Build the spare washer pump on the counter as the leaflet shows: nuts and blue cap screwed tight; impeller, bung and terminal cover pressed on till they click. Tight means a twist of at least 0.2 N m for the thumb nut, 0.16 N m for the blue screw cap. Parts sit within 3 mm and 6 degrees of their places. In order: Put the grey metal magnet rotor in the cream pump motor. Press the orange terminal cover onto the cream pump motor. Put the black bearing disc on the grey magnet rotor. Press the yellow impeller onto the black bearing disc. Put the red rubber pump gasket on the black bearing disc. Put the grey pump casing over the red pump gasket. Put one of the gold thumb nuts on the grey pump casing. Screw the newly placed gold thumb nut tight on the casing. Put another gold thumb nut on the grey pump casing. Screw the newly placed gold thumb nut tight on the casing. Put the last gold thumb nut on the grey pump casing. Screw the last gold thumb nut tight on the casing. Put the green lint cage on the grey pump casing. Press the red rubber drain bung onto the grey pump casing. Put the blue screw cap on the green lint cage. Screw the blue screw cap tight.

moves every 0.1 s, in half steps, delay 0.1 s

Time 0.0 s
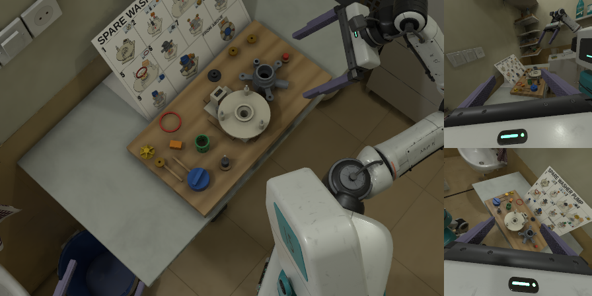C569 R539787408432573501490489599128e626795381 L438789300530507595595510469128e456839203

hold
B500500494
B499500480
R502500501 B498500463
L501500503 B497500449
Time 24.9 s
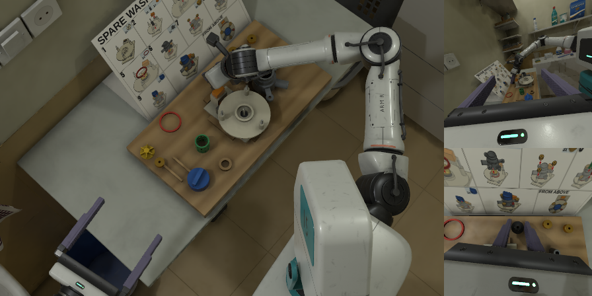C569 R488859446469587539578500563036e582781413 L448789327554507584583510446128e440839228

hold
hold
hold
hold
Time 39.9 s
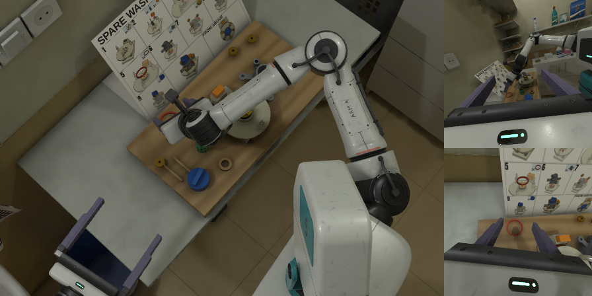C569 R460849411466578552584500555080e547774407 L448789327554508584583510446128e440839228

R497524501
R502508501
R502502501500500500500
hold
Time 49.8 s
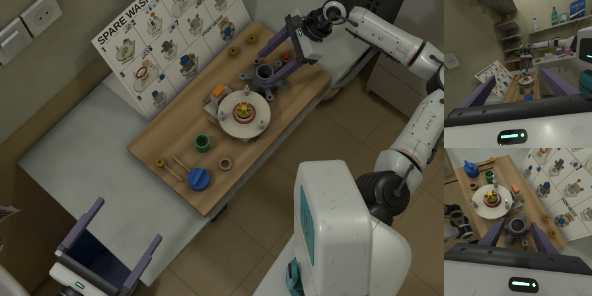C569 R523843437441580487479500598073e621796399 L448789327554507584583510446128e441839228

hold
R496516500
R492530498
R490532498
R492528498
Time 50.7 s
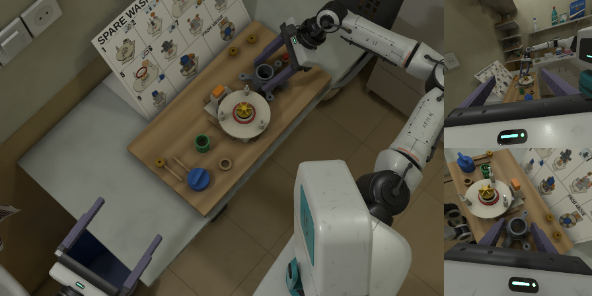C569 R521852437441580487479500598073e620796400 L448789327554507584583510446128e441839228

hold
R500500500500500500460
R500500500502500501460
R500500500500500500460
R500500500500500500500
hold
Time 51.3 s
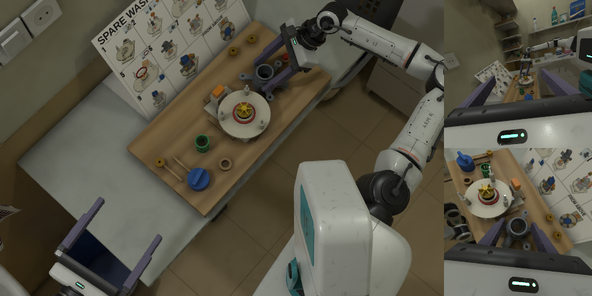C569 R521852437441580487479500598058e620796400 L448789327554507584583510446128e441839228

R500500500500500500460
R502500501500500500490
R500500500500500500490
R500500500500500500490
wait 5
R500478500499508497500
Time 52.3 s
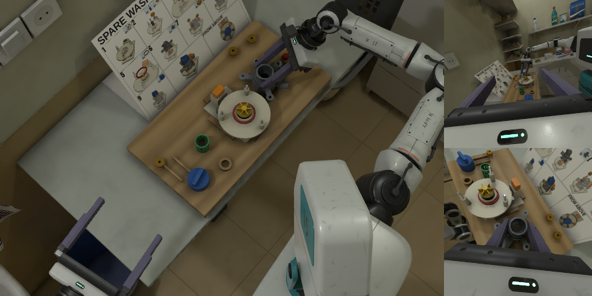C569 R521852437441580487479500598052e620796400 L448789327554507584583510446128e441839228

R500452500499518493500
R499426497498534486500
R498412495496552480500
R495408491496566480500
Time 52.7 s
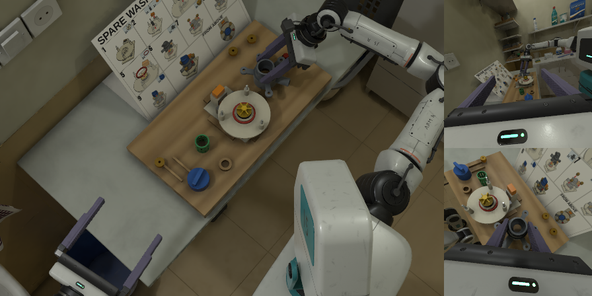C569 R521837436448585500505503600052e620795400 L448789327554507584583510446128e441839228

R495410487499576484500
R491416476501580487500
R488424464505582494500
R483454450509580500500e443448523
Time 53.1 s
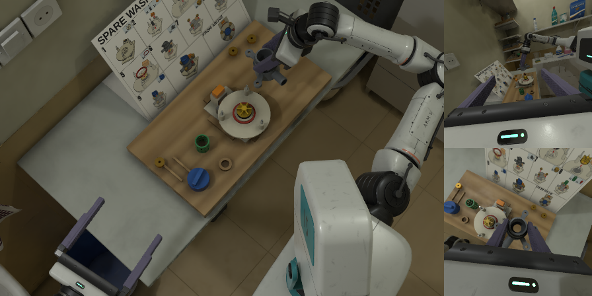C569 R519818431465589528561499579052e611788405 L448789327554507584583510446128e441839228

R477494439511574505500
R475522434512568508500
R476538432513560510500
R478540437512550512500
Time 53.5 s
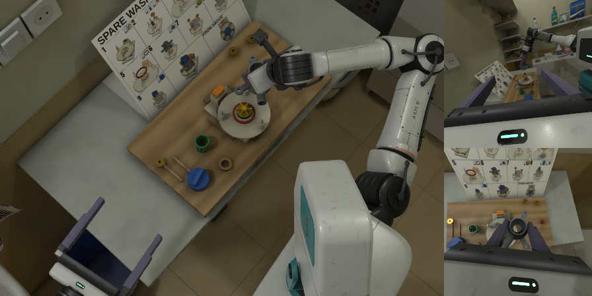C569 R514821417481583552592497538052e595777410 L448789327554508584583510446128e441839228

R483532450508534510500
R489522466504520506500
R496512485501510503500
R500502496
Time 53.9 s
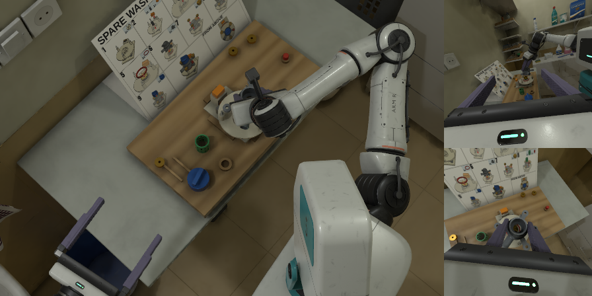C569 R511826409487580559598500521052e582773412 L448789327554507584583510446128e441839228

hold
hold
R488506512
R478514519
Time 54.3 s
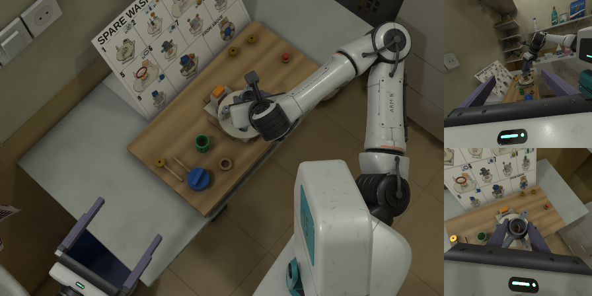C569 R510826410487580559598500521052e581774412 L448789327554507584583510446128e441839228

R485526513
R494532504e499504502
R500530500e501508503
R501522498e501508503
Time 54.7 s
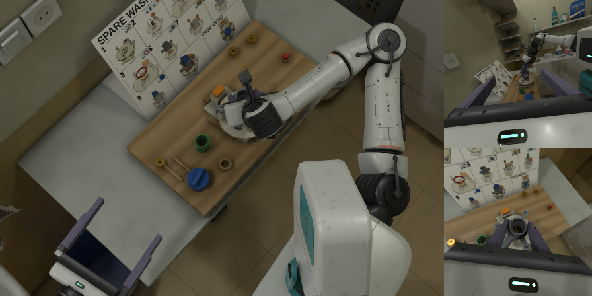C569 R508833412487580559598500521052e580775412 L448789327554507584583510446128e440839228

R500514500
hold
hold
hold
